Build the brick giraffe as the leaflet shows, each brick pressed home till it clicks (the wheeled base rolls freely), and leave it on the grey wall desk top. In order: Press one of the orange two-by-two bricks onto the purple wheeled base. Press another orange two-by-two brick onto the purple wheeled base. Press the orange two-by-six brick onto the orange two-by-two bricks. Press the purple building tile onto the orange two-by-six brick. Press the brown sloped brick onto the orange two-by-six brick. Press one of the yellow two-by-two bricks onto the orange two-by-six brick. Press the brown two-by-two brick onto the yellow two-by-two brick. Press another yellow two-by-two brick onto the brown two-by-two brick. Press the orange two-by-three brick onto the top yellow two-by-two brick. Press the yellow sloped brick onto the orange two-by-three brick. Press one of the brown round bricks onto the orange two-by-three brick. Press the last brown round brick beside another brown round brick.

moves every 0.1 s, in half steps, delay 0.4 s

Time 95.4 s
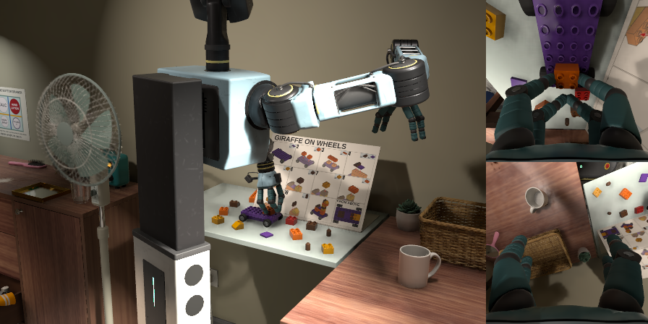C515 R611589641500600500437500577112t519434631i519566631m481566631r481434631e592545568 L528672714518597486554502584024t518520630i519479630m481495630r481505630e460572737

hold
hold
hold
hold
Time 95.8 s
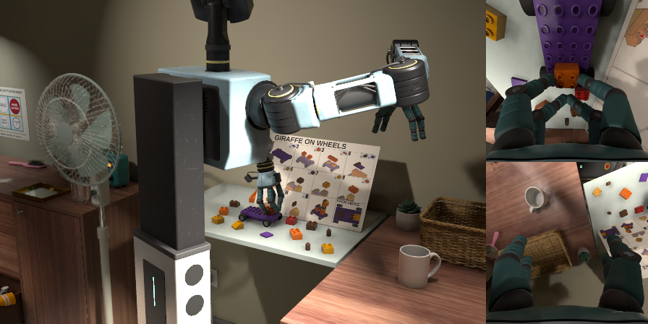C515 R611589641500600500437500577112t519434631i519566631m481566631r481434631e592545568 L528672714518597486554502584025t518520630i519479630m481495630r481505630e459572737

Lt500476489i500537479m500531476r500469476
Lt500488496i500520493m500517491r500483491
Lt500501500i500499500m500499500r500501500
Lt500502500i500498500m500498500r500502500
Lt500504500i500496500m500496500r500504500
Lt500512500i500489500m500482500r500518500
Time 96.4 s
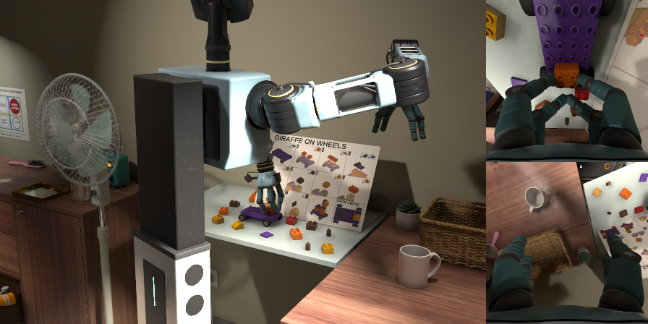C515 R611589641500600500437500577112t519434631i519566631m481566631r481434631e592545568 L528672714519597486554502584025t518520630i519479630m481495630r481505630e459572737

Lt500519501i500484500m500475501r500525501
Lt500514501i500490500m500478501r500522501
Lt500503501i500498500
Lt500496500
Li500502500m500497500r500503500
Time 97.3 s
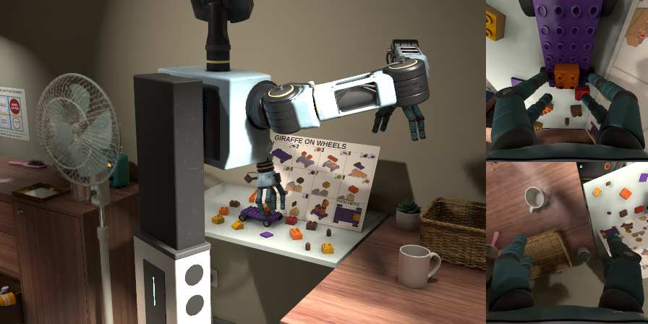C515 R611589641500600500437500577112t519434631i519566631m481566631r481434631e592545568 L528672714519597486554502584055t518537631i519465631m481468631r481532631e459572737

L498480499500502500500
L498478499
L485476506499514498500
L467474514497530497500
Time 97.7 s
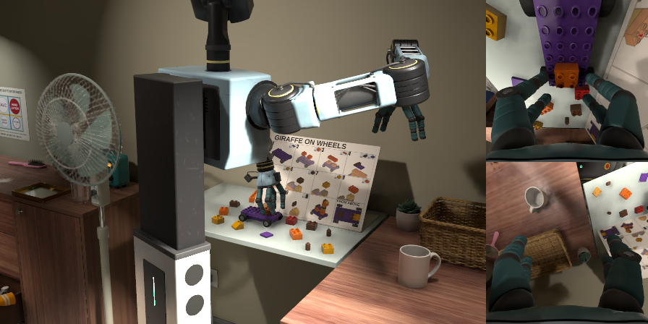C515 R611589641500600500437500577112t519434631i519566631m481566631r481434631e592545568 L528671714519597486554502584052t518534631i519466631m481467631r481533631e458572737

L441478525496552495500
L419484536494570493500
L404494542494582493500
L397502547491588492500
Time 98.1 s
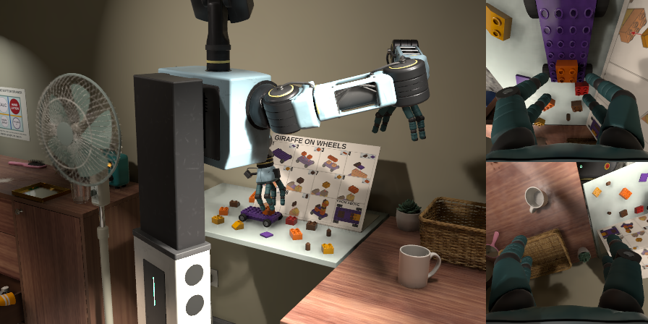C515 R611589641500600500437500577112t519434631i519566631m481566631r481434631e592545568 L526667715518597484560502580052t518534631i519466631m481467631r481534631e455570738

L393508548490592495500e448500492
L391512548488592495500e460500493
L393516548489586497500
L399518546491578498500
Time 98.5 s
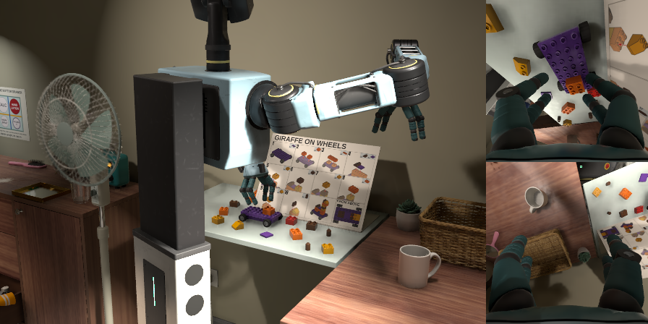C515 R611589641500600500437500577112t519434631i519566631m481566631r481434631e592545568 L514665720514596476584501555052t518534631i519466631m481466631r481534631e445569738

L409520539494562500500
L426518532494546500500
L446514522496528501500
L467508514
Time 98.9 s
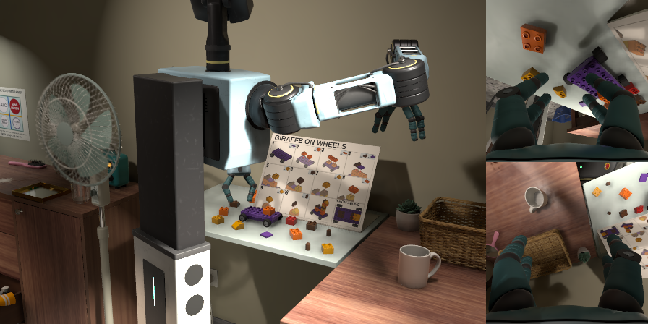C515 R611589641500600500437500577112t519434631i519566631m481566631r481434631e592545568 L497668728502594466600500508052t518534631i519466631m481466631r481534631e437569737

L483504505
hold
hold
hold
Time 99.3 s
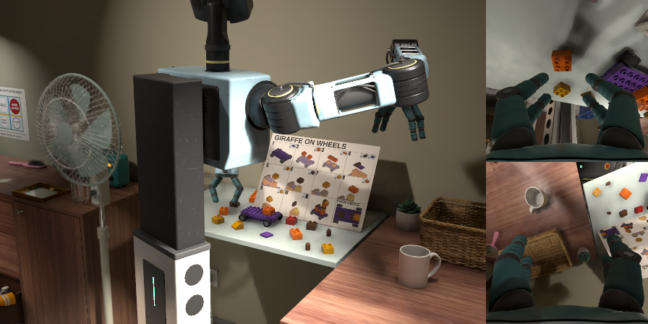C515 R611589641500600500437500577112t519434631i519566631m481566631r481434631e592545568 L485670734494593463599500483052t518534631i519466631m481466631r481534631e433570736

L499500498t500499500i500501500m500501500r500499500
L499510496502494499500t500495500i500505500m500505500r500495500
L498522494502488499500
L498534494t500495500i500505500m500505500r500495500
L499538496t500495500i500505500m500506500r500495500
L499534496t500495500i500505500m500506500r500494500
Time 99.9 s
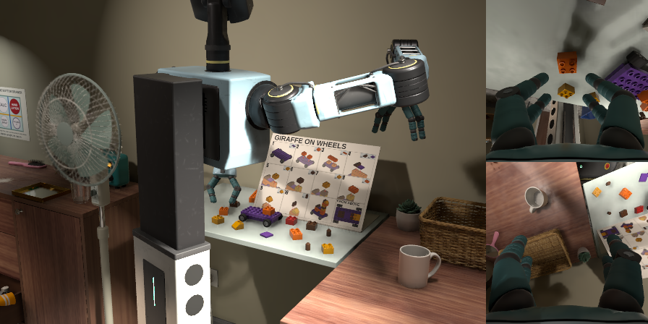C515 R611589641500600500437500577112t519434631i519566631m481566631r481434631e592545568 L484671734493593463598500482052t518534631i519466631m481466631r481534631e433570736

L498526499t500495500i500505500m500506500r500494500
Lt500495500i500505500m500506500r500494500
Lt500495500i500505500m500506500r500494500
Lt500495500i500505500m500506500r500494500
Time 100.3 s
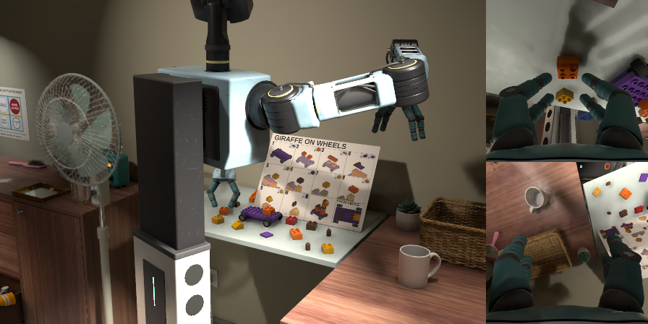C515 R611589641500600500437500577112t519434631i519566631m481566631r481434631e592545568 L484675734495593463599500487041t518528631i519471631m481472631r481528631e434572736

Lt500501500i500499500m500506500r500494500
Lt500501500i500499500m500506500r500494500
Lm500506500r500494500
Lm500506500r500494500
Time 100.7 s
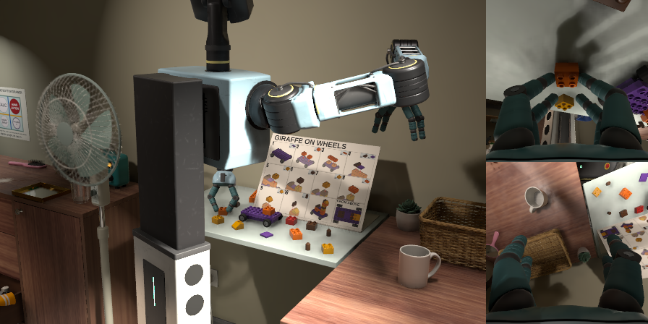C515 R611589641500600500437500577112t519434631i519566631m481566631r481434631e592545568 L484679734495593463599500487030t518522631i519476631m481479631r481521631e436573736

Lm500506500r500494500
Lm500506500r500494500
Lm500506500r500494500
Lt500498499i500502499m500502499r500498499
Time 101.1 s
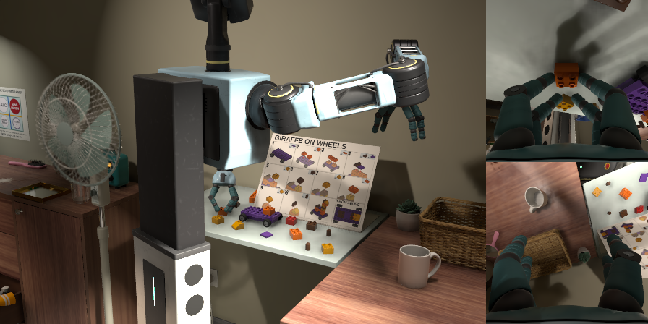C515 R611589641500600500437500577112t519434631i519566631m481566631r481434631e592545568 L484679734495593463599500487031t518523631i519476631m481486631r481514631e436573736

Lt500488496i500518494m500515492r500485492
Lt500478491i500532486m500528481r500472481
Lt500473487i500540478m500535472r500465472
L499496498t500474488m500534473r500466474
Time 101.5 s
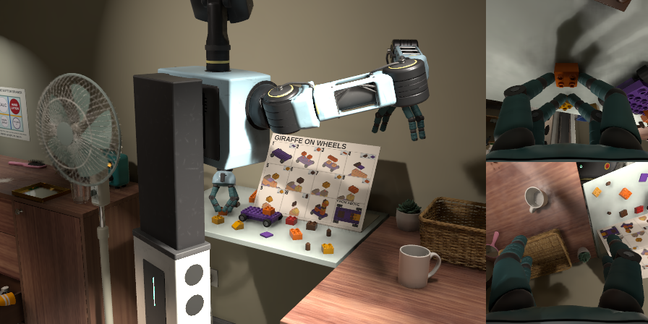C515 R611589641500600500437500577112t519434631i519566631m481566631r481434631e592545568 L484679734495593463599500487031t518523631i519476631m481493632r481508631e436573736

L501490498
L510476493500506500500m500533474
L527458486500514500500
L551442475500528500500
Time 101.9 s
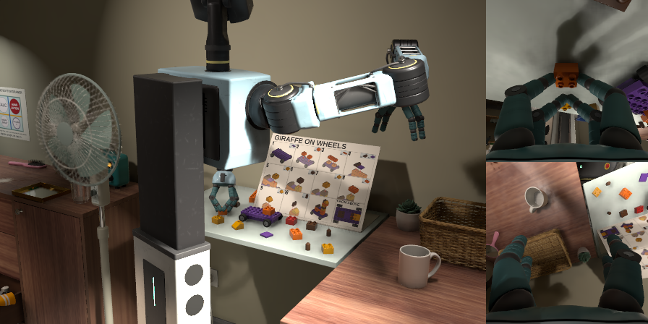C515 R611589641500600500437500577112t519434631i519566631m481566631r481434631e592545568 L484679734495593463599500487025t518519630i519478630m481495630r481505630e436573736

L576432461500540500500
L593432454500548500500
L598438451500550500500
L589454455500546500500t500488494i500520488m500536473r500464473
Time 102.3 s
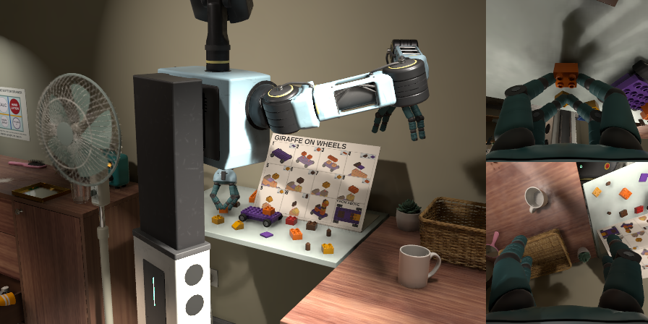C515 R611589641500600500437500577112t519434631i519566631m481566631r481434631e592545568 L485676733494593464599500484025t518519630i519478631m481495630r481505630e435572736

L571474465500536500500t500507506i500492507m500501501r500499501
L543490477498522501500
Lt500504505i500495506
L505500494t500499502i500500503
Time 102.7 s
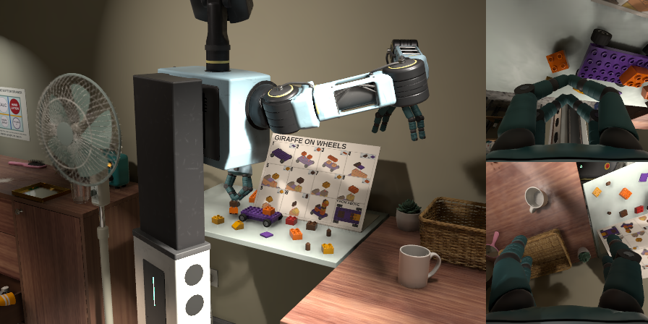C515 R611589641500600500437500577112t519434631i519566631m481566631r481434631e592545568 L498666727486593466592500461000t519506625i519496624m481495630r481505630e444570738

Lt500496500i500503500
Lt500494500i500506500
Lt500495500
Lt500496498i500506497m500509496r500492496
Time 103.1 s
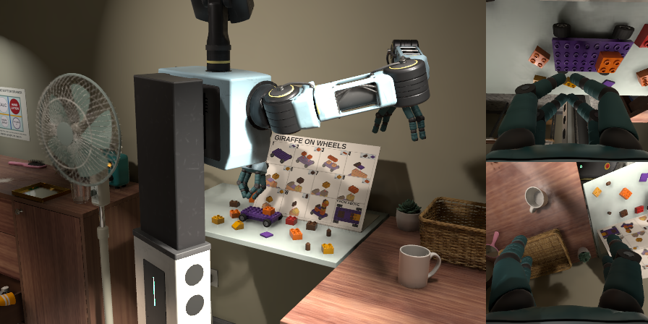C515 R611589641500600500437500577112t519434631i519566631m481566631r481434631e592545568 L507662722480593469585500447006t518512631i519490630m481493632r481507632e454570738

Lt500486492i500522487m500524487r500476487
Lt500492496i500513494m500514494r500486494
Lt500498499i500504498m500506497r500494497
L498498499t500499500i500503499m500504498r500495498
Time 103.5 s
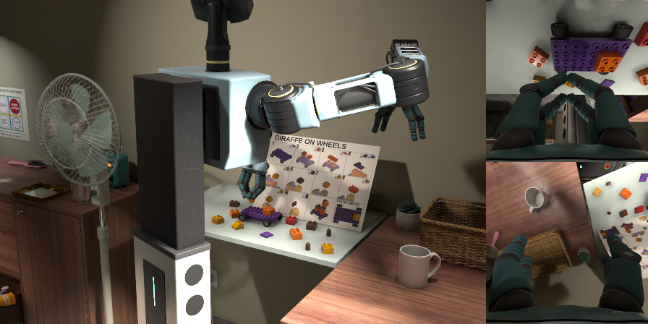C515 R611589641500600500437500577112t519434631i519566631m481566631r481434631e592545568 L508662722480593468585500447000t518507632i519494632m481493632r481507632e454570738

L498496499500504500500t500507501i500494500m500495500r500504500
L496492501502510499500t500520501i500480501m500480500r500519500
L490482503502526499500t500526500i500472500m500472499r500528499
L483472507503542497500t500521499
L474466510505562494500t500511499m500486499
L468470513507578494500r500506500
